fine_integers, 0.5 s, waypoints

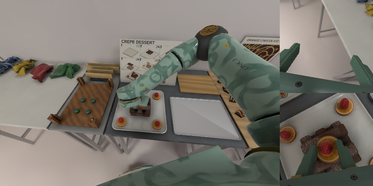R 442 -107 99, 45 -33 -83, -58 -82 1, 38. L 240 642 372, 58 50 -65, 65 -76 -1, 102. Base. Head -15 50. Camera 127 -20 549, 62 -17 -77, -26 -97 0
44235,-10747,9904,27097,-8553,8210,3838,23996,64157,37183,-24511,-8924,-11322,10232,0,0,0,-2620,8729

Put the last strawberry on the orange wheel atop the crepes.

43271,-14097,14864,27545,-8675,7310,4338,24003,64148,37185,-24511,-8922,-11322,10232,1,-4,-3,-2611,8727
